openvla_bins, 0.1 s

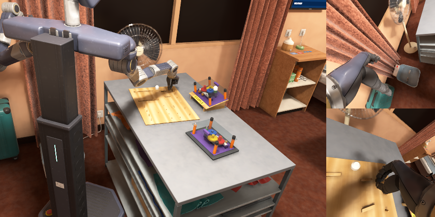R 44 -147 1963, -10 85 51, 24 -48 84, 8, tips 15 35 124, 24 59 125, 5 58 125, -10 41 58, -21 41 52. L -790 -409 1682, -10 85 51, -28 47 -84, 96, tips 15 12 123, 21 -106 124, 4 -106 125, -13 -107 122, -28 -104 102. Base. Camera 924, 10 -85 -52

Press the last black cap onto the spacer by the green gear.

133 132 112 127 135 132 0 129 130 127 128 127 128 128 128 128 128 129 127 128 128 128 128 128 128 128 128 128 255 128 128 128 128 128 128 128 128 128 128 128 128 128 128 128 128 128 128
